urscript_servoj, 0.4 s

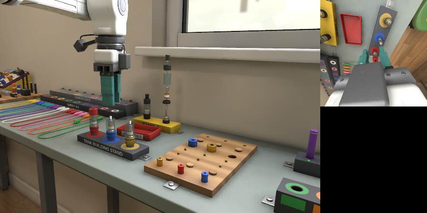R joints -92 61 82 73 -60 -88 81, 671 417 118, 0 0 -100, -86 -51 1, 34. Torso joints 505. Base. Camera 277 -80 246, 74 63 -23, 65 -76 2
servoj([-1.6094, 1.0680, 1.4364, 1.2666, -1.0522, -1.5435, 1.4054])
rq_move(163)
set_torso([0.505])
set_base([0.000, 0.000, 0.0000])

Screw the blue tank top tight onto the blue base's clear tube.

servoj([-1.4905, 0.9207, 1.3318, 1.4049, -0.8848, -1.6649, 0.4117])
set_base([0.000, 0.000, 0.0002])
